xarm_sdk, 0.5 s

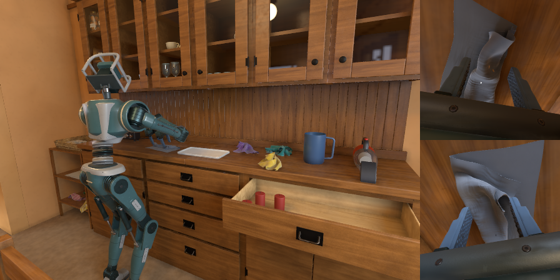R 457 -27 240, 35 1 -94, -94 -2 -35, 56. L 466 102 242, 34 1 -94, 94 2 34, 56. Base. Camera -770 -1289 599, 80 56 -20, 57 -82 -3
right.set_servo_cartesian([457.1, -26.6, 239.8, -159.5, -0.1, -88.6])
right.set_gripper_position(429)
left.set_servo_cartesian([465.8, 102.4, 242.3, 159.9, 0.1, 91.3])
left.set_gripper_position(432)
base.move(0.0, 0.0, 0.0)

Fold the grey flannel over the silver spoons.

right.set_servo_cartesian([469.2, -39.1, 257.3, -177.3, 0.4, -88.5])
left.set_servo_cartesian([471.7, 115.0, 256.7, 177.4, 0.2, 90.8])
base.move(-0.1, -0.2, 0.0)
